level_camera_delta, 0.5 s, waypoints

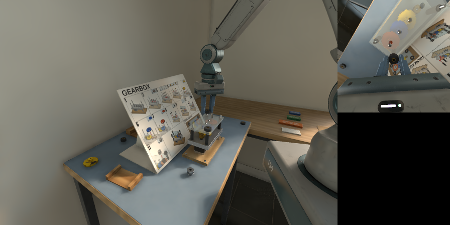R 162 241 630, 0 100 0, -98 0 -21, 25. Base. Camera 1231, -1 37 93, 100 1 0

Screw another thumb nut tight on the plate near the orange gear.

R500501501500581499490 B500500500
